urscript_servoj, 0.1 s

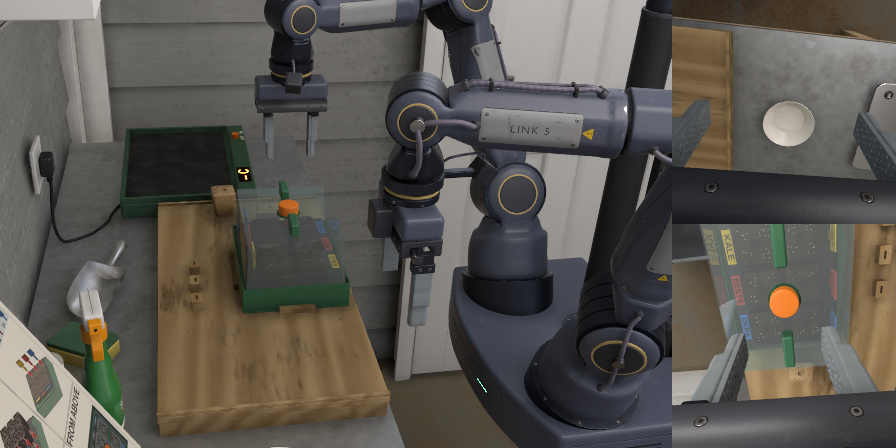R joints 5 15 23 82 -25 91 109, 444 -225 280, 0 0 -100, 100 -2 0, 56. L joints -26 3 -10 93 -19 90 18, 375 215 289, 0 0 -100, 0 100 0, 110. Torso joints 523. Camera 640 1012 822, -19 -86 -48, -98 20 4
servoj([0.0944, 0.2536, 0.4003, 1.4273, -0.4375, 1.5846, 1.9099]) # right
rq_move(126) # right
servoj([-0.4562, 0.0543, -0.1669, 1.6241, -0.3264, 1.5685, 0.3072]) # left
rq_move(0) # left
set_torso([0.523])

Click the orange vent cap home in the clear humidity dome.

halt
